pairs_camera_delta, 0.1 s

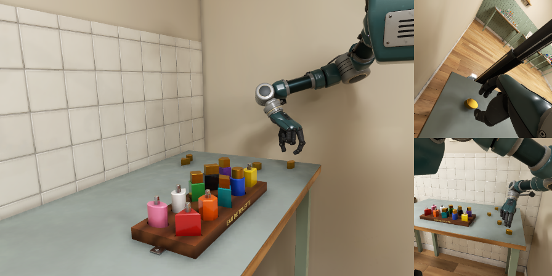R 301 41 1086, 2 98 18, 72 12 -69, 35, tips 15 22 124, 23 71 126, 6 72 125, -10 40 66, -21 39 60. Base. Camera 316, -3 -98 -18

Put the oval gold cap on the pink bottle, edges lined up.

position x=+3 y=+18 z=+6 rotation rx=+0.2 ry=-0.2 rz=-0.1 grip=-1 thumb thumb_x=+0 thumb_y=+0 thumb_z=+0 index index_x=+0 index_y=+0 index_z=+0 middle middle_x=+0 middle_y=+0 middle_z=+0 ring ring_x=+0 ring_y=+0 ring_z=+0 little little_x=+0 little_y=+0 little_z=+0 | base forward=+0 left=+0 turn_left=+0.0
